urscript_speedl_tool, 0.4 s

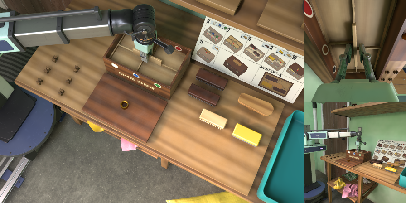R -45 1131 616, 1 100 1, -46 1 -89, 20. Base. Camera 1236, -2 93 36, 100 2 0

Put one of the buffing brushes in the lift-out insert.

speedl(in_tool([0.037, 0.001, -0.106, 0.00, 0.00, 0.00]), a=5)
rq_move(201)
set_base([0.000, 0.000, 0.000])
